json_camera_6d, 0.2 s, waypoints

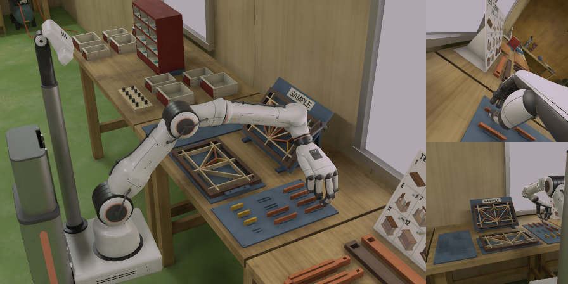R 377 190 1983, 7 90 43, 45 35 -82, 12, tips 21 50 176, 34 83 178, 9 83 178, -14 57 94, -30 55 84. Base. Camera 1233, -2 -86 -51
{"arm": {"position": [0.377, 0.190, 1.983], "rotation": [0.888, -0.254, 0.384, 0.454, 0.353, -0.818], "gripper": 0.012, "thumb": [0.021, 0.050, 0.176], "index": [0.034, 0.083, 0.178], "middle": [0.009, 0.083, 0.178], "ring": [-0.014, 0.057, 0.094], "little": [-0.030, 0.055, 0.084]}, "base": [0.000, 0.000, 0.000]}

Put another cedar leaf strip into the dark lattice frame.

{"arm": {"position": [0.378, 0.199, 1.989], "rotation": [0.888, -0.255, 0.384, 0.455, 0.352, -0.818], "gripper": 0.012, "thumb": [0.022, 0.051, 0.176], "index": [0.034, 0.083, 0.178], "middle": [0.009, 0.083, 0.177], "ring": [-0.014, 0.058, 0.094], "little": [-0.029, 0.055, 0.084]}, "base": [0.000, 0.000, 0.000]}
